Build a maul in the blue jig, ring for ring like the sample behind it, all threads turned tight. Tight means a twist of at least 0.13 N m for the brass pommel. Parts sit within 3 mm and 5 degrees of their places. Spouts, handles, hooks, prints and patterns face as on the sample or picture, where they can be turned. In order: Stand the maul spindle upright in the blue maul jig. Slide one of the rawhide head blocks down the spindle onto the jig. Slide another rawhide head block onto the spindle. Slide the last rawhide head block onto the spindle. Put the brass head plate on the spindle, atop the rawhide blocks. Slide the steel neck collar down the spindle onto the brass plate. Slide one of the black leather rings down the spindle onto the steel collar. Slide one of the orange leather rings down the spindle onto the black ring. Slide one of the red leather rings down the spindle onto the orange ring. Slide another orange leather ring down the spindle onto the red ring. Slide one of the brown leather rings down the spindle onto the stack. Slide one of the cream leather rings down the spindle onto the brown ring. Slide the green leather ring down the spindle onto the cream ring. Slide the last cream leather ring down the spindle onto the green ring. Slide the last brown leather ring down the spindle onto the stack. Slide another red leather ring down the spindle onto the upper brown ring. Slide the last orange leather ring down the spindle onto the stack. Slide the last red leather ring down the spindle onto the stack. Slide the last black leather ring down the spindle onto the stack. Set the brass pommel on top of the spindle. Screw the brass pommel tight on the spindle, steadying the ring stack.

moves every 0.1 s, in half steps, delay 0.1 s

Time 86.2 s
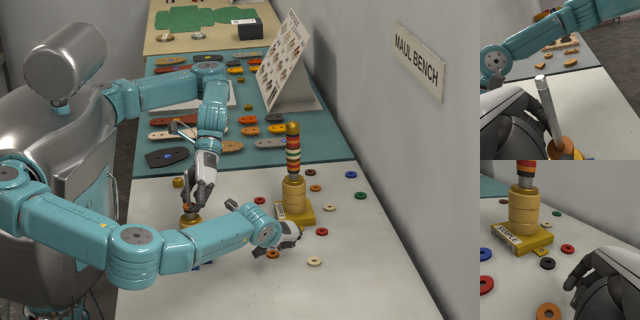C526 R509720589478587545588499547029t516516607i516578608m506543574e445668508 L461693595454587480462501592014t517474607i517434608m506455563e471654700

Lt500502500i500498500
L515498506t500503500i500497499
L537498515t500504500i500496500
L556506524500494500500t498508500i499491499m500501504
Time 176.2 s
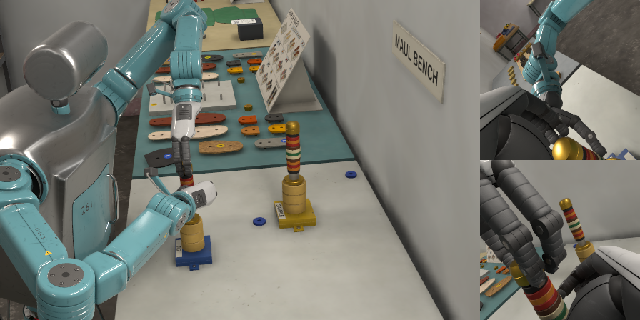C526 R462682594464541584592500539015t515526624i515567625m506545563e421667481 L461666595501600500491500600038t515479625i521427626m504426625e459607690

L500500498500424502500e428426462
L500500498500422502500e460456461
L502500498498418500500e484474458
L504500497498412500500e492478443
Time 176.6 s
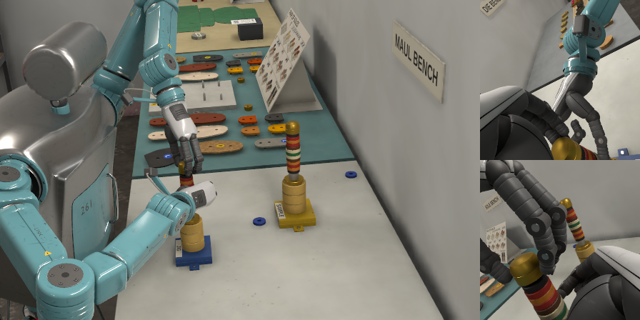C526 R462682594464541584592500539015t515526624i515567625m506545563e421667481 L461666595500600500438500579038t515479625i521427626m504426625e445591683

L504500497500402500500e506484426
L504500497500394500500e524498414
L502500500498392500500e537512408
L502500500498394500500e547526406
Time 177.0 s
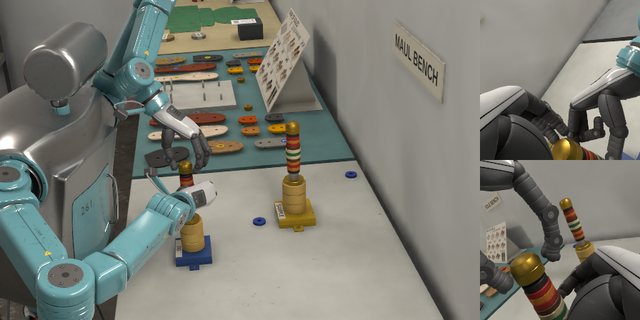C526 R462683594464541584592500539015t515526624i515567625m506545563e421667481 L462666595500600500402500518038t515479625i521427626m504426625e446588669

L502500500500394500500e554542409
L502500502500394502500e536538416
L503502504500394502500
L501500504502394500500
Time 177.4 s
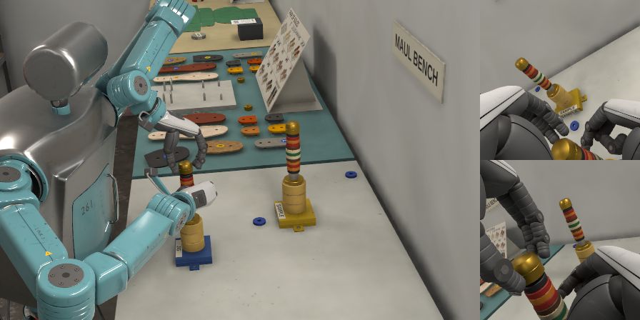C526 R462682594464541584592500539015t515526624i515567625m506545563e421667481 L462666595499600499418499443038t515479625i521427626m504426625e455595650

R500500500 L500500502502394500500e501516447
L500502502500394500500e486504456
L501502504502394500500e432470449
L498498502500412500500e410460448
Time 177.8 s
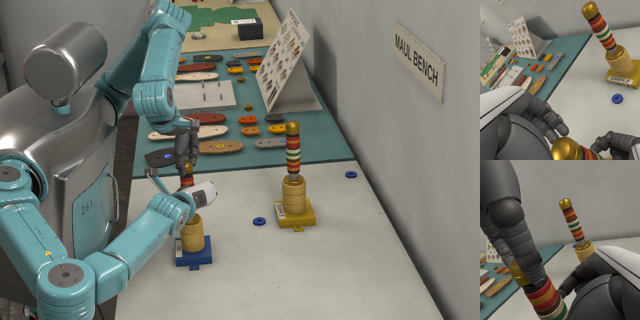C526 R462683594464540584592500539015t515526624i515567625m506545563e421667481 L462666596500600500483500402038t515479625i521427626m504426625e454597638

L500496498498452498500
L502500500498486500500e482494490
hold
hold
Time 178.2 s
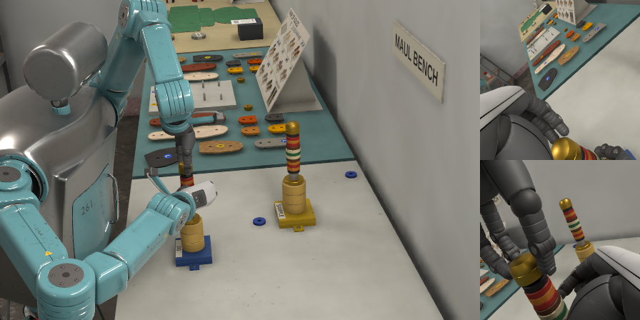C526 R462682594464541584592500539015t515526624i515567625m506545563e421667481 L463666595500600499514499401038t515479625i521427626m504426625e442592631

L498502500500500500500t500495500i500504500m500504500
Rt503517495 L498506502t500494500i500506500m500505500
Lt500494500i500506500m500505500
Lt500499500i500506500m500505500
